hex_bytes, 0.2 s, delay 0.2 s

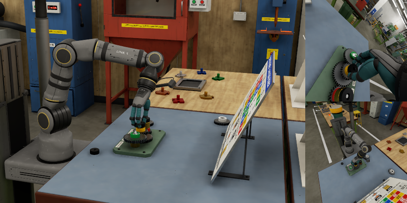R -32 484 1351, 0 100 0, -52 0 -85, 27, tips 12 20 104, 20 60 105, 5 60 105. Base. Camera 558, 0 29 96, 100 -1 0

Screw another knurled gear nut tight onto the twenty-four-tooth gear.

7FB7FB80081180B2839CB8027F48018008008008007F3800800800800
